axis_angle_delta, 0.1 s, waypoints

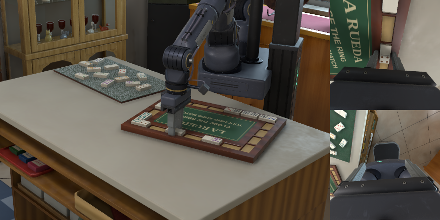R 308 3 316, 0 0 -100, 0 -100 0, 110. L 43 749 32, 0 0 -100, 13 99 0, 37. Base. Camera -447 2178 713, 32 -87 -38, -93 -35 3

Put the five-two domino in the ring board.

right position: 0.0 0.0 0.0; rotation: 0.90 -0.43 -0.05 0.1
left position: 0.4 -0.3 2.0; rotation: 0.00 -0.17 -0.98 0.6
